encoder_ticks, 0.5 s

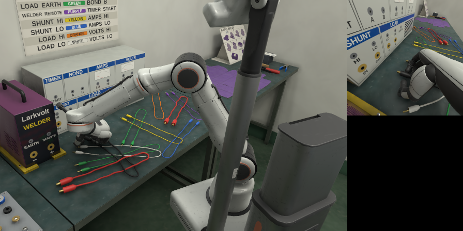R joints -55 27 99 -73 72 137, 560 407 1, 42 24 -88, 48 -88 -1, 17, tips 24 40 155, 24 94 157, 9 62 105, -14 57 93, -30 56 85. Torso joints 370. Base. Camera -485 591 717, 75 -44 -49, -47 -88 8
1418,2359,3178,1213,2867,3609,17,24,40,155,24,94,157,9,62,105,-14,57,93,-30,56,85,370,0,0,2048

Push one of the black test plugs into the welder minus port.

1420,2364,3178,1206,2870,3615,9,24,45,155,25,87,157,8,62,105,-14,58,93,-30,56,84,370,0,0,2048
